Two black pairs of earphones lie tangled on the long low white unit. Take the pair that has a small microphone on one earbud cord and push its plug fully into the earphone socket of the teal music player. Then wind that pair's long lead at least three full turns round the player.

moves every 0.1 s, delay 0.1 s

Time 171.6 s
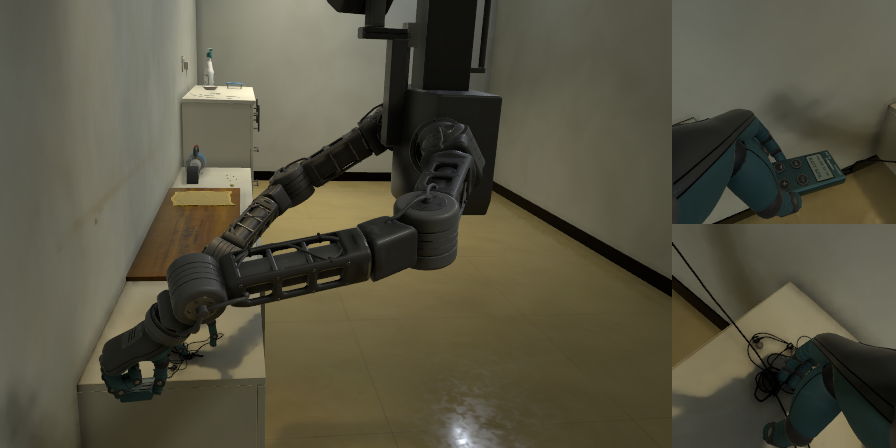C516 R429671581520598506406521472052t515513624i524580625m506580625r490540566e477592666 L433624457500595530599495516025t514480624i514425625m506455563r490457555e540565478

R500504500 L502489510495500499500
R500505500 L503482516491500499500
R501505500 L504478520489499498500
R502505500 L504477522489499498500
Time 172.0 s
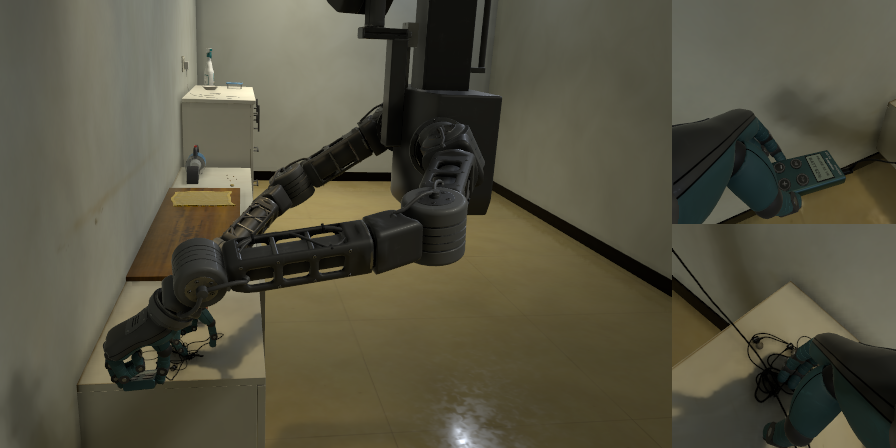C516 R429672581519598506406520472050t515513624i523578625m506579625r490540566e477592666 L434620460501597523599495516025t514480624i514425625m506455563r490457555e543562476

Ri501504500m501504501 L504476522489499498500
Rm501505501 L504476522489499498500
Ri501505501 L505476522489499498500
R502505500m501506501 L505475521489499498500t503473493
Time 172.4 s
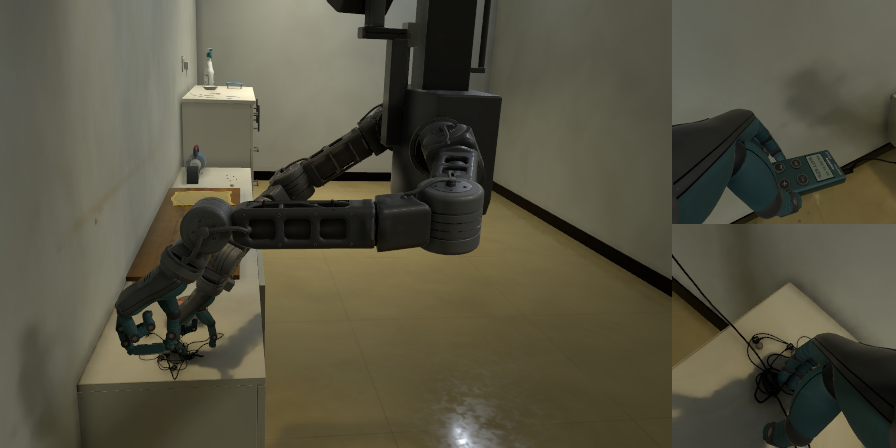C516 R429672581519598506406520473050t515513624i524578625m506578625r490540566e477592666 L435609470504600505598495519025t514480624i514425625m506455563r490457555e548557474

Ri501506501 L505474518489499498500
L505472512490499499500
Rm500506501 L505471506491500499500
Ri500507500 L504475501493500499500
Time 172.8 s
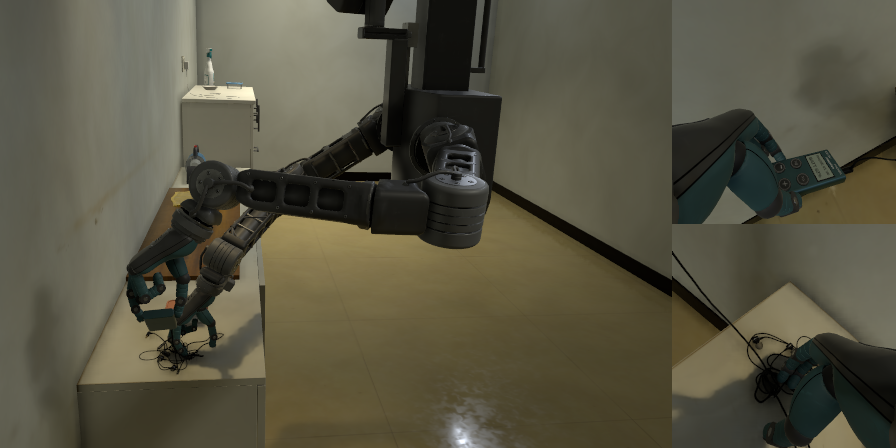C516 R429672581519598506406520473051t515513624i524578625m507579625r490540566e477592666 L437599476506599491598496521025t515480624i514425625m506455563r490457555e548555474

Rm500507502 L503480499495500499500
L503486495497500499500
Ri501508501 L503489491
Rm501507502 L502491489
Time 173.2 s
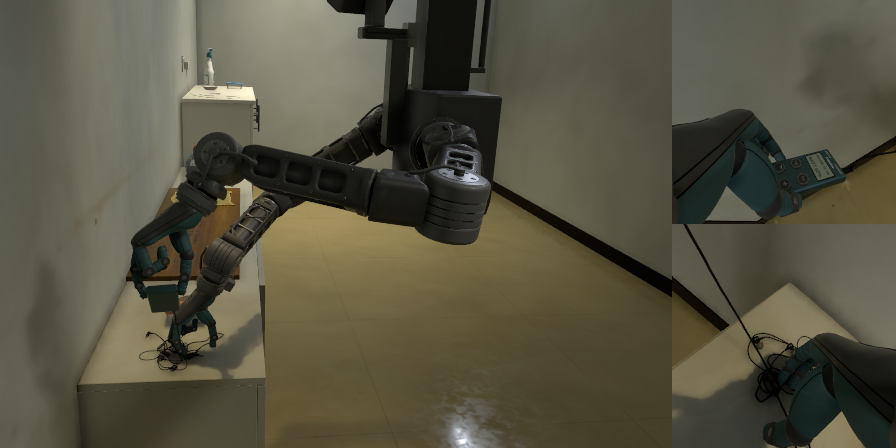C516 R429672581519598505406520472051t515513624i523579625m506579625r490540566e477592666 L439590475508598483598496522025t515480625i514425625m506455563r490457555e548553474

L501492490
Rm501508501 L501494493
Rm501507501
hold
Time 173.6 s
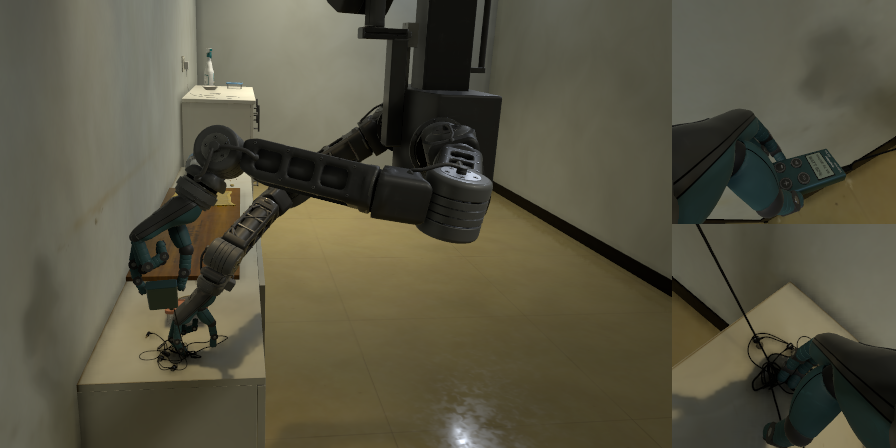C516 R429672581519598505406520472052t515513624i524580626m506580625r490540566e477592666 L439588473508598483598496522025t517480625i514425625m506455563r490457555e549553474

Rm500507502 Lt499473492
Ri501507500
hold
hold
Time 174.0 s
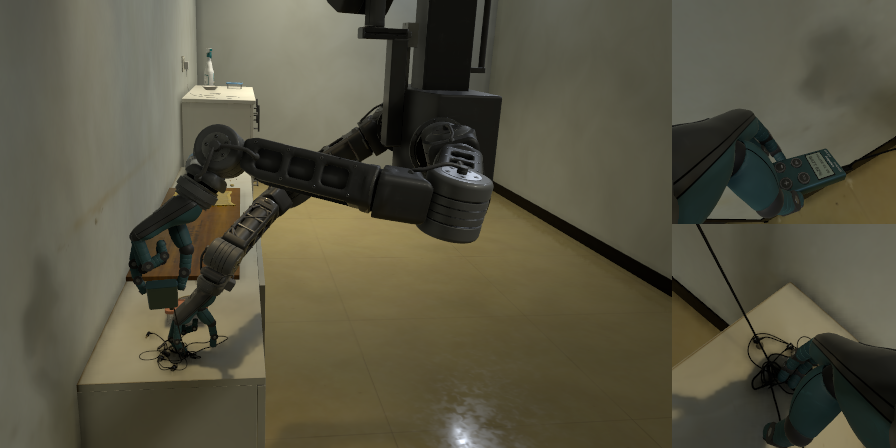C516 R429672581519598505406520472052t515513624i524580626m506580625r490540566e477592666 L439588473508598483598496522025t517479625i514425625m506455563r490457555e549553474

hold
hold
hold
L501496494500502499500
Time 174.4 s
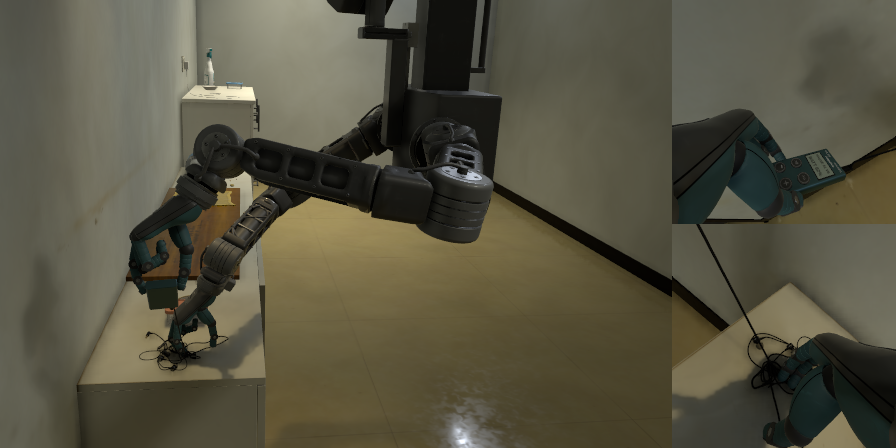C516 R429672581519598505406520472052t515513624i524580626m506580625r490540566e477592666 L439588472508598483598496522025t516479625i514425625m506455563r490457555e549553474

Ri501507499 L501493491500504499500
Rm500508501 L501493492500504499500t498474492
hold
Ri501504500m500507501
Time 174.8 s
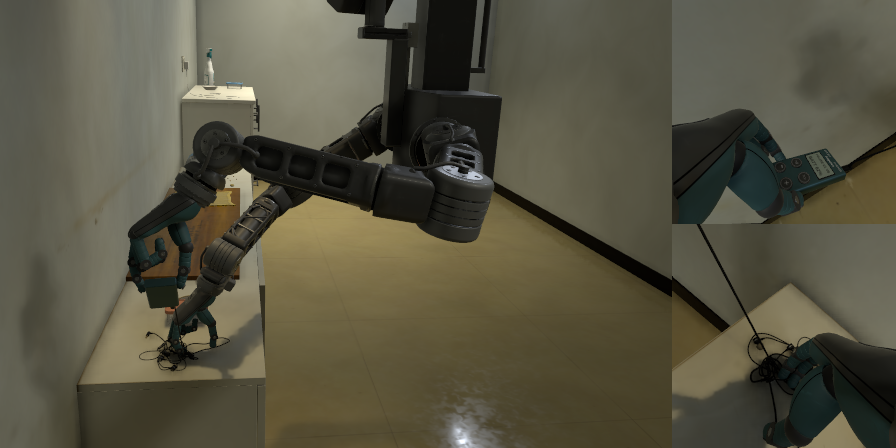C516 R429672580519598505406520472054t515513624i524583625m507581625r490540566e477592666 L440586470508598483598495517025t517479624i514425625m506455563r490457555e549553474

hold
Ri501502501
hold
Ri500501501 Li505528492
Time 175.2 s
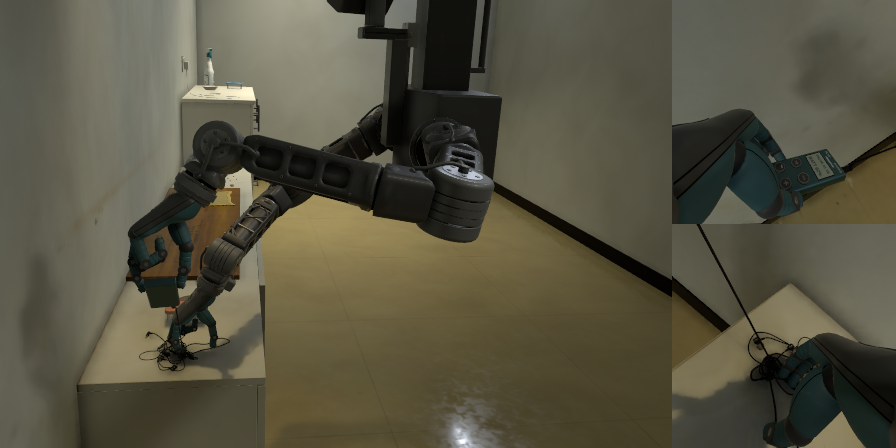C516 R429672580519598505406520472054t515513624i524583625m507581625r490540566e477592666 L440586470508598483598495518025t516479624i514425625m506455563r490457555e549553474

hold
Ri500501500m499506501 L500499498500500500500
Ri500500501 L501497497
L501494493
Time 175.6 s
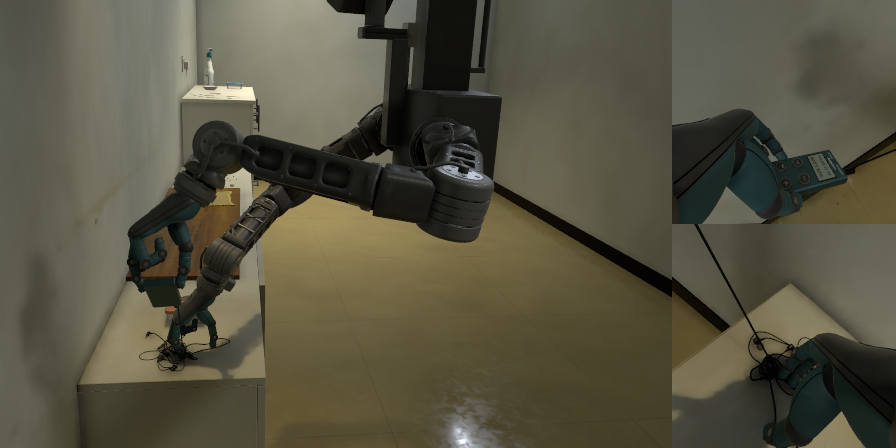C516 R429672580519598505406519472054t515513624i524583625m507581625r490540566e477592666 L440586470508598483598495518025t515479624i517425626m506455563r490457555e549553474

Ri500499500m499505501 L502492491
Rm499505502
L501496496
hold
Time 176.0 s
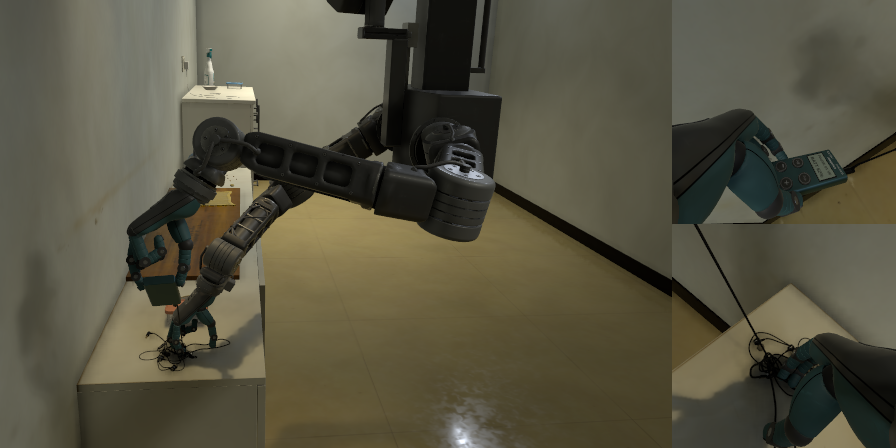C516 R429672580519598505406519472053t515513624i524581625m506581625r490540566e477592666 L440584468508598483598495518025t516479624i517425626m506455563r490457555e549552474

Rm499504501
Ri500499500
L501497497
L501494494
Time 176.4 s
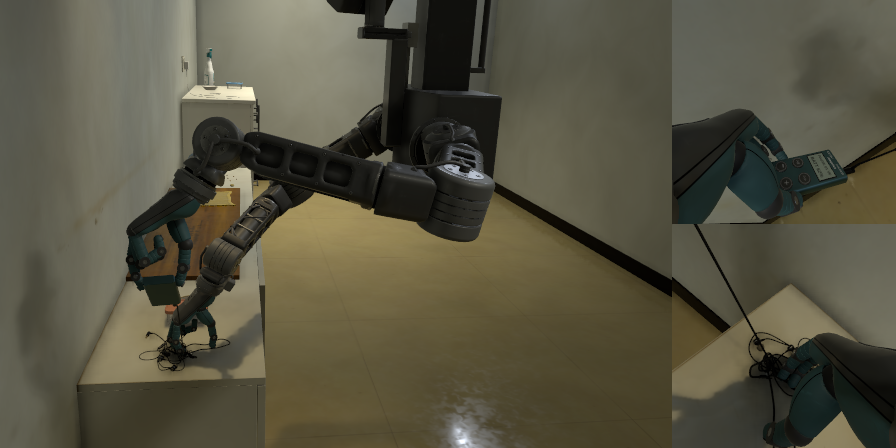C516 R429672580519598505406519472053t515513624i524580625m506581625r490540566e477592666 L440584468508598483598495518025t516479624i517425626m506455563r490457555e549552474

L502491490
Rm499504501 L502490489
L502491490
Rm499503501 L502493492
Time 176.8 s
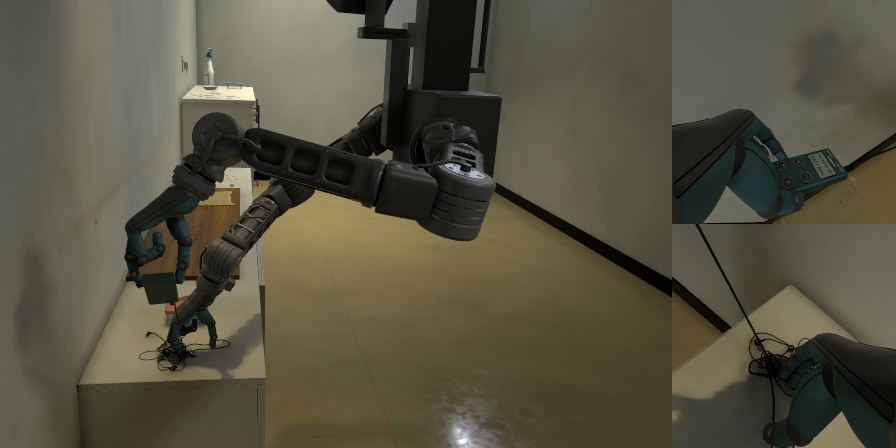C516 R429672580519598505406519472053t515513624i524580625m507581625r490540566e477592666 L441582465508598484598495518025t518480624i517425626m506455563r490457555e549552474

hold
Ri499500501
Rm498503501
hold
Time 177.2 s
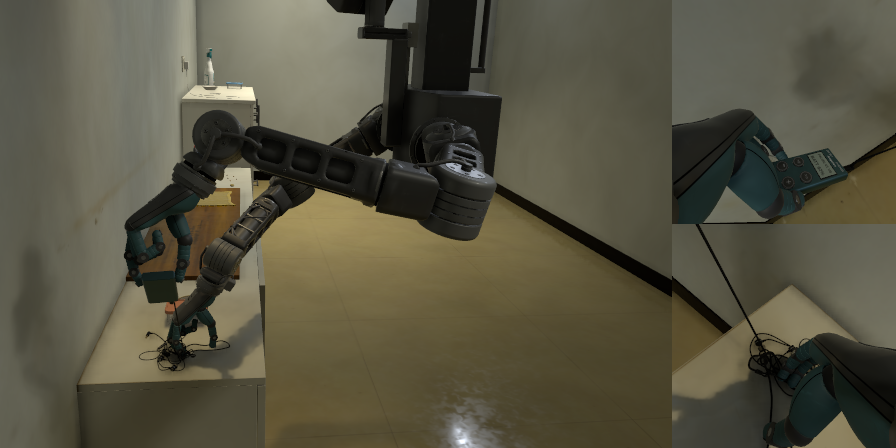C516 R429672580519598505406519471053t515513624i524580626m507581625r490540566e477592666 L441581465508598484598495518025t518480624i517425626m506455563r490457555e549552474

Rm498502501
hold
hold
hold
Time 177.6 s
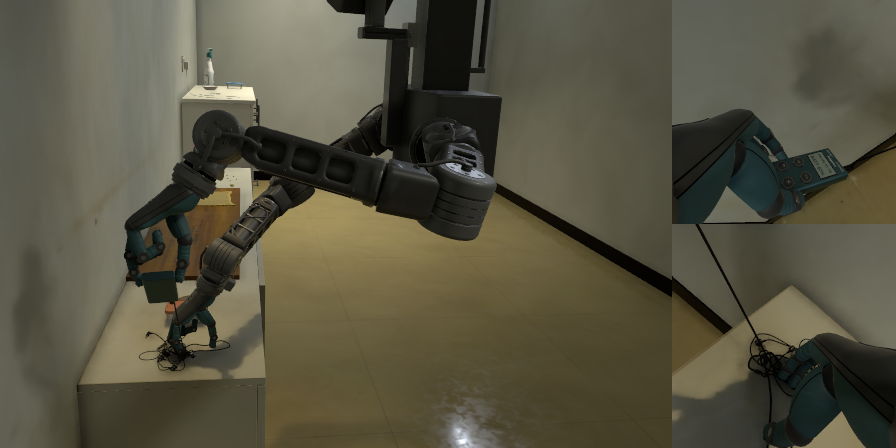C516 R429672580519598505406519471053t515513624i524580626m506581625r490540566e477592666 L441581465508598483598495518025t518480624i517425626m506455563r490457555e549552474

hold
Ri500500499m499502501 L500500500501499500500
L500504503502499500500
L499508508
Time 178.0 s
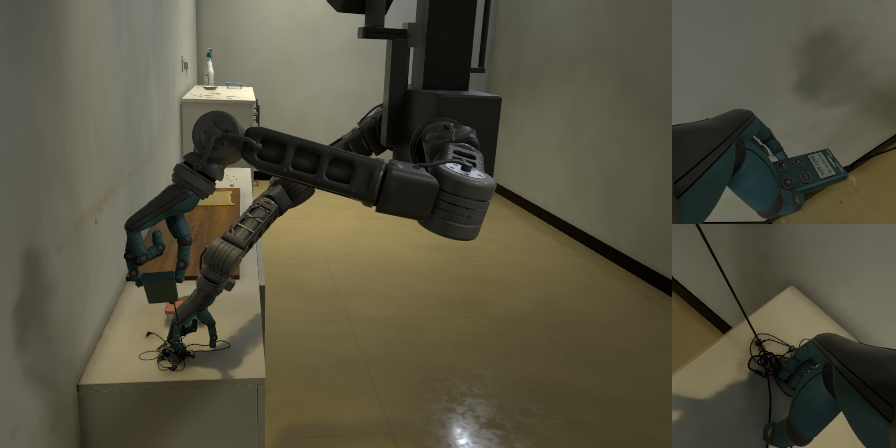C516 R429672580519598505406519471052t515513624i524580625m506581625r490540566e477592666 L441582465508598485598495518025t517480624i517425626m506455563r490457555e549552474

R501505505i500501500m499502501 L499510512
R501502505m499502501 L498511515
R502497505 L498512515t504474493
R501490504 L499511513
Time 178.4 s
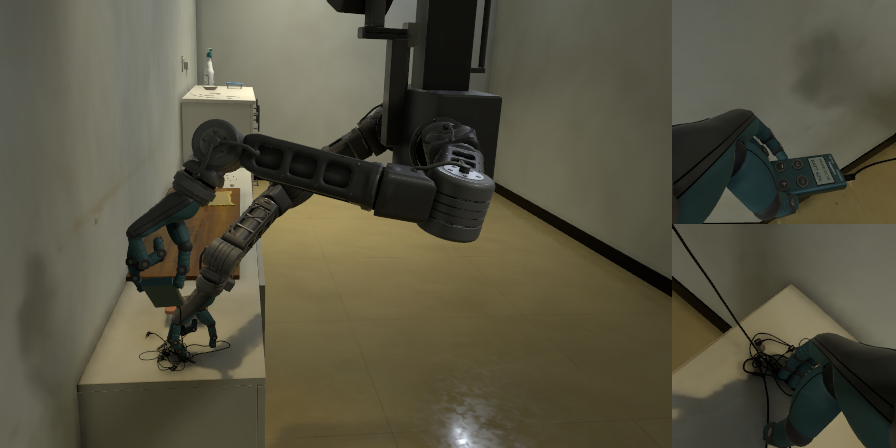C516 R429671580519598506406520472053t515513624i524581625m506582626r490540566e477592666 L440586470508599485598495518024t511479624i517425626m506455563r490457555e549553474

R500484502 L499509511e498498500
R499487499m500499499 L499506507
Rm501498499 L498503505t505474493i501527492
L499502503
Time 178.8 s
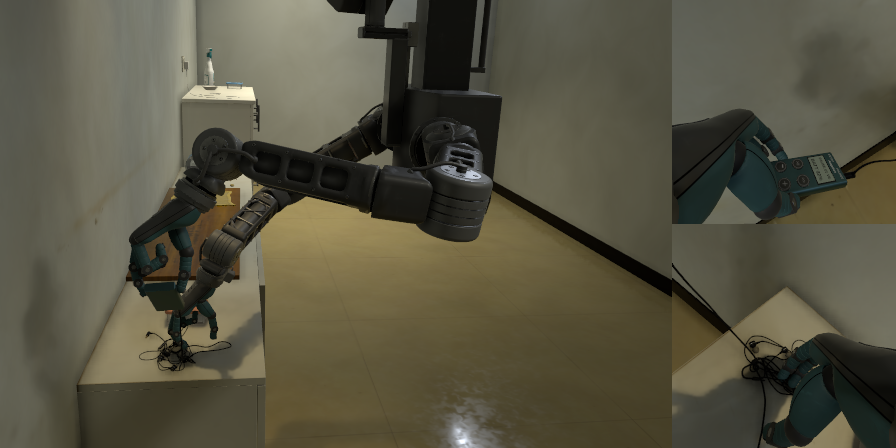C516 R429667581520598506406521472053t515513624i524581625m505582626r490540566e476591668 L439589473508599485598494518025t513479624i517425626m506455563r490457555e549553474

L500501502
hold
hold
hold
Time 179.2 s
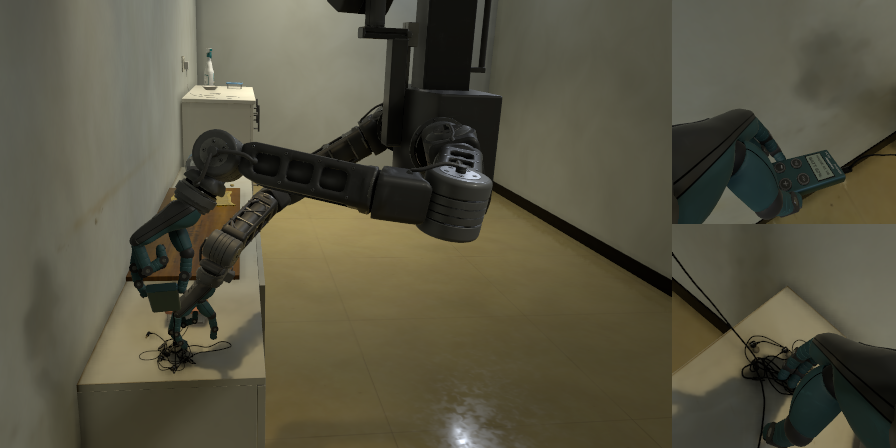C516 R429667581520598506406521473053t515513624i524581625m506580625r490540566e476591667 L439590474508599485598494518025t515480624i514425625m506455563r490457555e548553474

hold
hold
L500500499
hold
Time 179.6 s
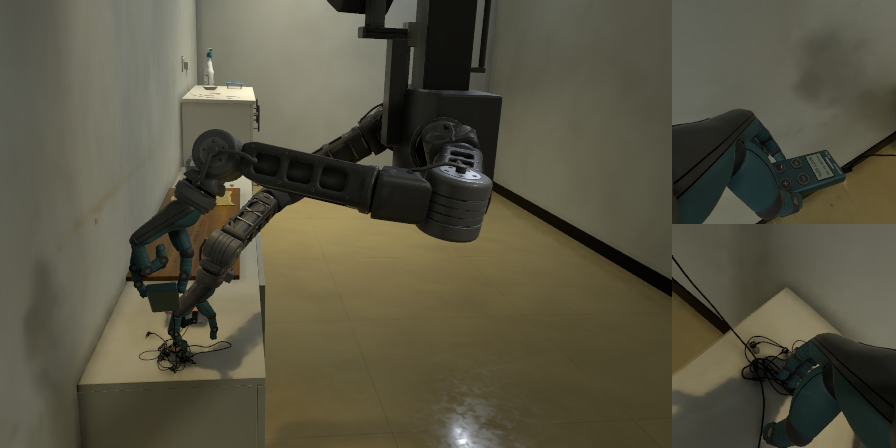C516 R429667581520598506406521473053t515513624i524581625m506580625r490540566e476591667 L439590474508599485598494518025t515480624i514425625m506455563r490457555e548553474

hold
hold
hold
hold
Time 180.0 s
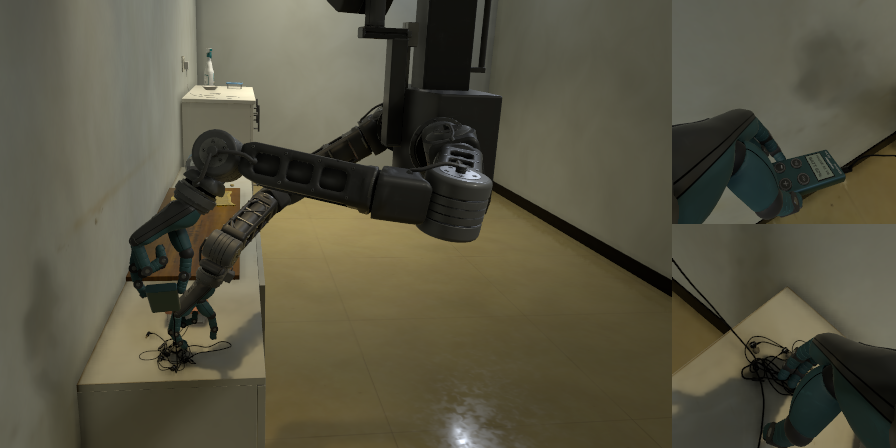C516 R429667581520598506406521472053t515513624i524581625m506580625r490540566e476591667 L439590474508599485598494518025t515480624i514425625m506455563r490457555e548553474

R501497499500504501500t500511500i500489500m500489500
R502494499499509502500t500512499i500494500m500494499r500500499
R503492498498513504500t500503500i500497500m500497500r500499500
R503491499498516505500t500503500i500496500m500497500r500500501
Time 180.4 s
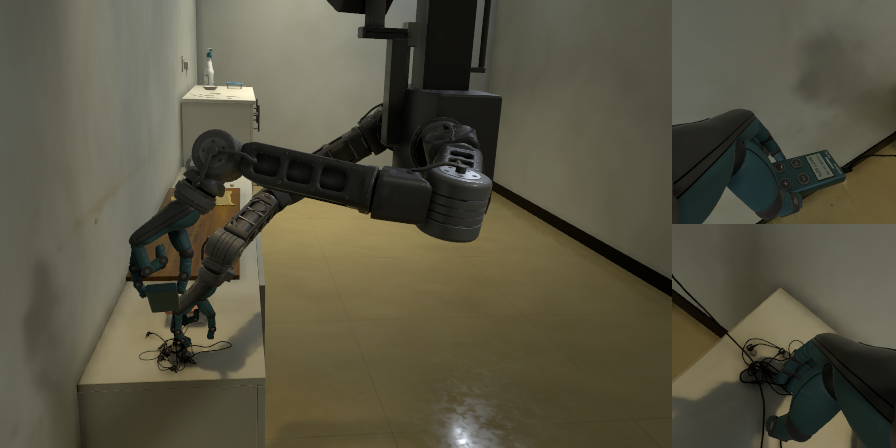C516 R430665581518598503404519480036t515522624i524574625m506573625r490540566e476591667 L439590474508599485598494518025t515480624i514425625m506455563r490457555e548553474

R504491499497518505500t501514497i499491499m500491498r500500499
R504492499497519505500t500503500i500496500m500496500r500501500
R504495499497519506500t501512497i499494499m500494498r500500499e502503495
R504497498498518506500t499494502i500502501m500502502r500500501
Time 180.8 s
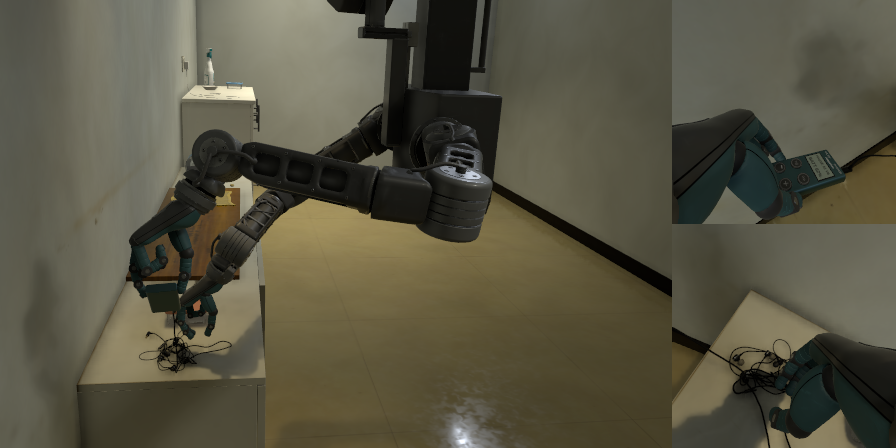C516 R431662580509599494401510509024t516529623i523568625m506568624r490540566e477593667 L439590474508599485598494518025t515480624i514425625m506455563r490457555e548553474

R504500498498518505500m500502501
R505501498498518505500i501503501
R505502498497518505500
R504501498497518505500
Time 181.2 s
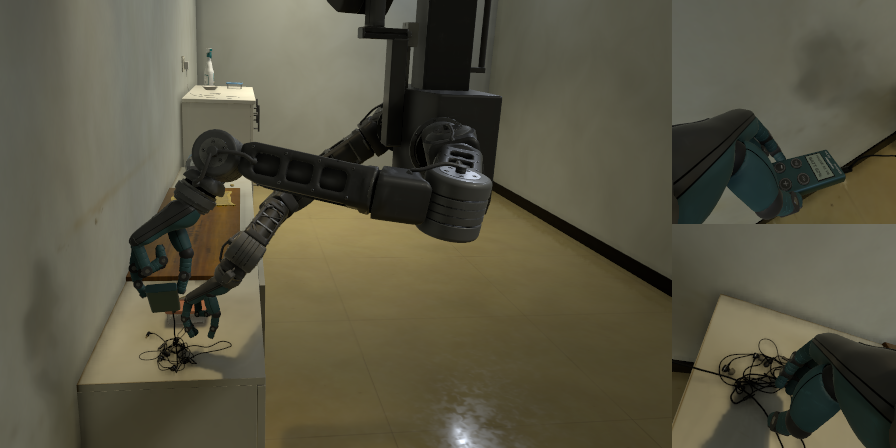C516 R432662579501599490405504531030t515525625i524569626m506570625r490540566e479595664 L439590474508599485598494518025t515480624i514425625m506455563r490457555e548553474

R503502499498515504500
R503501498499511503500
R501501499500506502500
hold
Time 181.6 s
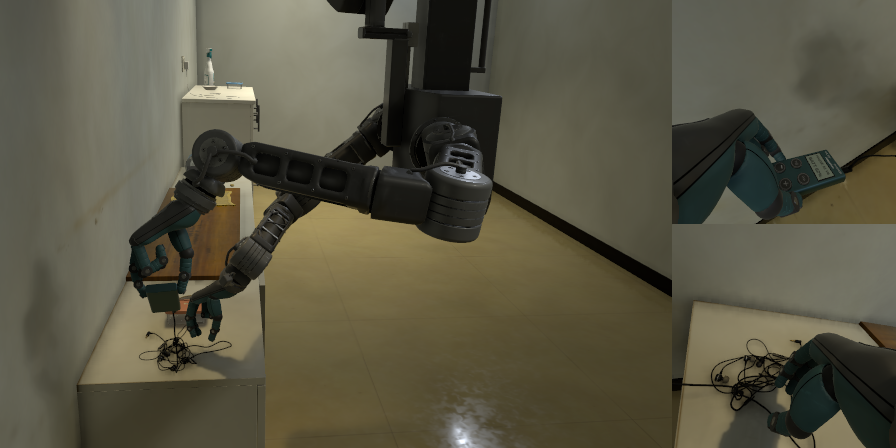C516 R433662578493599487413500549031t515524625i524570626m506570625r490540566e482597659 L439590474508599485598494518025t515480624i514425625m506455563r490457555e548553474

R500500501
R500500501500500500500
Rt500504500i500496500m500496500 Lt501473493
R500503500498502501500t501510498i499495499m500496499r500500499
